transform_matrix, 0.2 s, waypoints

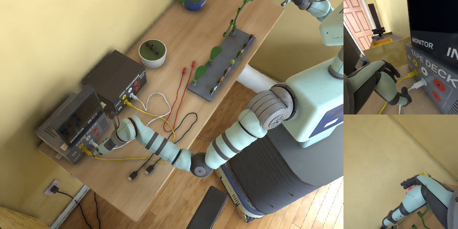R 489 -127 325, 7 99 12, 98 -9 19, 81, tips 13 -10 103, 18 89 104, 3 90 105. L 292 779 71, 47 28 -84, 50 -87 -1, 18, tips 13 -18 90, 14 -61 91, 5 -36 62. Base. Camera -211 701 1182, 41 -20 -89, -44 -90 0
right matrix: -0.196 0.978 0.066 0.489 -0.103 -0.088 0.991 -0.127 0.975 0.187 0.118 0.325; gripper: 0.081; thumb: 0.013 -0.010 0.103; index: 0.018 0.089 0.104; middle: 0.003 0.090 0.105
left matrix: 0.732 0.496 0.468 0.292 0.411 -0.868 0.277 0.779 0.544 -0.010 -0.839 0.071; gripper: 0.018; thumb: 0.013 -0.018 0.090; index: 0.014 -0.061 0.091; middle: 0.005 -0.036 0.062
base: 0.000 0.000 0.000

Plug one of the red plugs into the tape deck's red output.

right matrix: -0.196 0.978 0.067 0.489 -0.104 -0.088 0.991 -0.126 0.975 0.187 0.119 0.325
left matrix: 0.733 0.496 0.466 0.288 0.412 -0.868 0.276 0.778 0.541 -0.010 -0.841 0.074; thumb: 0.014 -0.018 0.090
